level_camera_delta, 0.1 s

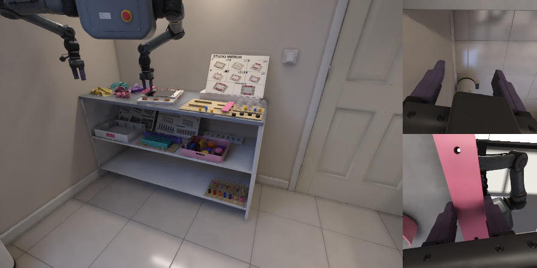R -417 349 1529, 1 100 0, 99 -1 -13, 43. L -850 248 1394, 0 100 0, 86 0 -52, 76. Base. Camera 1239, 0 44 90, 100 -1 0

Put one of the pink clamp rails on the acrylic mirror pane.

R499502501500500500490 L500500500 B500500500
